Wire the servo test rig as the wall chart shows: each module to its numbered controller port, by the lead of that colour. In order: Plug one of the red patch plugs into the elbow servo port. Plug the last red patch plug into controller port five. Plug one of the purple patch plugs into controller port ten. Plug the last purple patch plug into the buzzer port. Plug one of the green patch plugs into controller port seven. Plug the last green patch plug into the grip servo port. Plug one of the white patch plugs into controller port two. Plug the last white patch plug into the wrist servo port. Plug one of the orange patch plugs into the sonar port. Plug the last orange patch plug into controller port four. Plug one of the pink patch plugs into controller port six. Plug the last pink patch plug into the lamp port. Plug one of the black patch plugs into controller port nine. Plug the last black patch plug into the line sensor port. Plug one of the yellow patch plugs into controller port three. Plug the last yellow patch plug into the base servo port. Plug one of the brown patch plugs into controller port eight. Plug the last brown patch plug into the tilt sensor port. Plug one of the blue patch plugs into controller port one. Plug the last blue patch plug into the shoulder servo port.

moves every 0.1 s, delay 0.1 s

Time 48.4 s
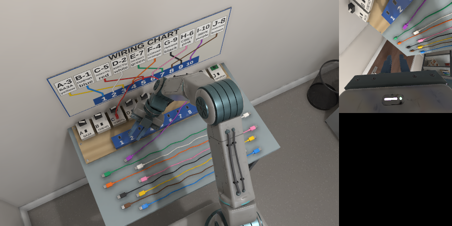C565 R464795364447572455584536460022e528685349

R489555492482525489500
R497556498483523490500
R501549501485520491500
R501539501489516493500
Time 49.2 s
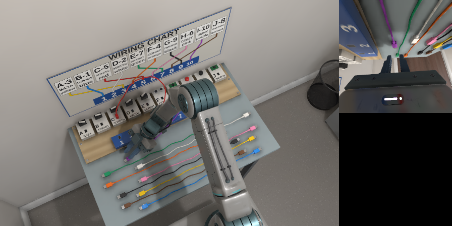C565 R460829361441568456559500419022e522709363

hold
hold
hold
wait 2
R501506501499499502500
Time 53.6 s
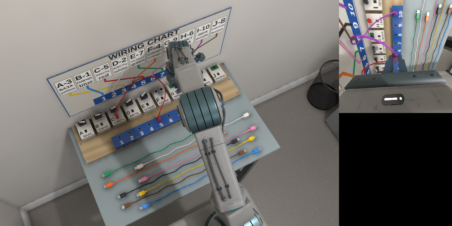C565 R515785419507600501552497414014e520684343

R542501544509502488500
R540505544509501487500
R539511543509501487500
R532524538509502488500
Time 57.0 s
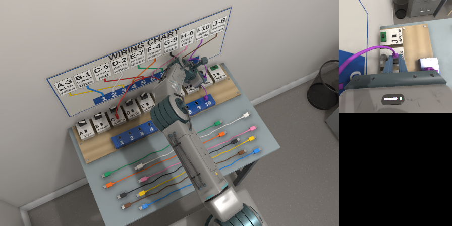C565 R541828453553579530546504411014e502733362

R500514501
hold
hold
hold
hold
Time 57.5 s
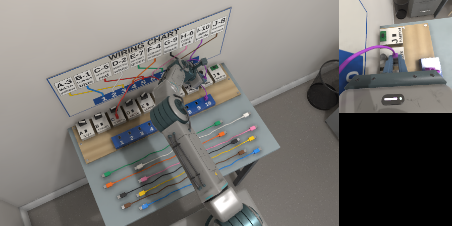C565 R541829453553579531546504411014e502734362

R500504500
R500499500
R500498500
hold
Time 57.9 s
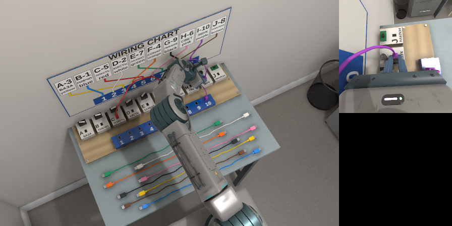C565 R541829453552580530546503411014e502734362

hold
R500500500500500500500
hold
hold
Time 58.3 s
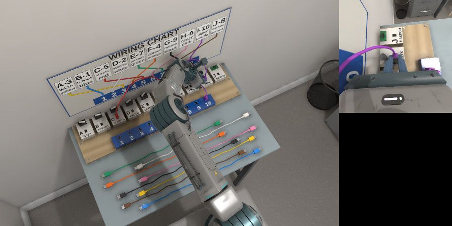C565 R541829453552579531547504412014e502734362

hold
R500500500500500500510
R500500500500500500508
hold
hold
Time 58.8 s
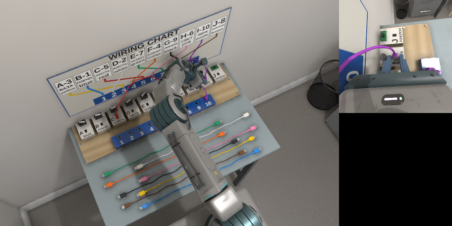C565 R541829453552579531547504412022e502733362

R499498499499501500500
R496492497
R492485494499501500500
R488477489
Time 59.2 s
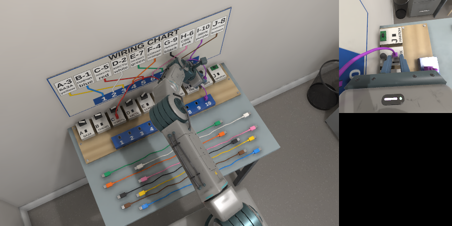C565 R539826452552580530546503411022e501731361

R488473483
R492469475
R498468470
R505468468
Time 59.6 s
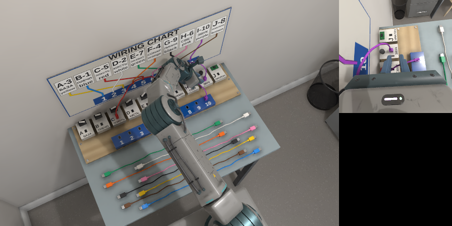C565 R535813442552580530546503411022e496717352

R510472466
R515478463
R517485463
R517491467
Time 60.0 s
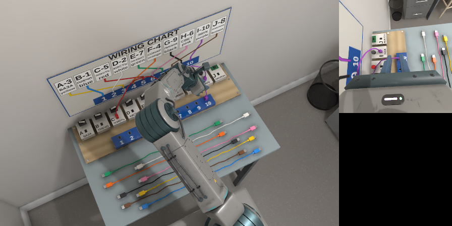C565 R541803427552580530546503411022e494702342

R514496472497497498500
R511498478490489494500
R509499482483482491500
R509501484479478488500
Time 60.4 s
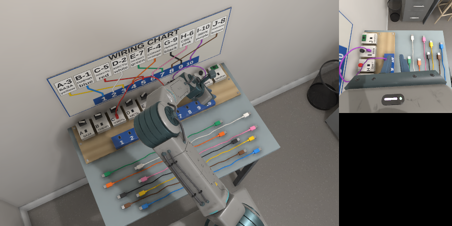C565 R546802417554580527558488420022e495697338

R509501485477476487500
R507502485476475487500
R508504485476475488500
R508506486476475488500
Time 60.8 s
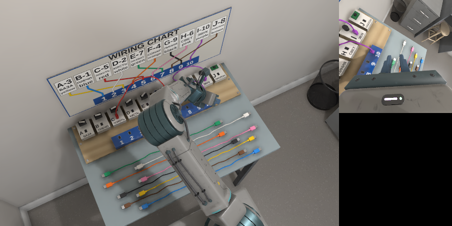C565 R550803410560577521576452456022e497695339

R508507487477474487500
R507508488477474487500
R505510489477475487500
R506512491477475487500
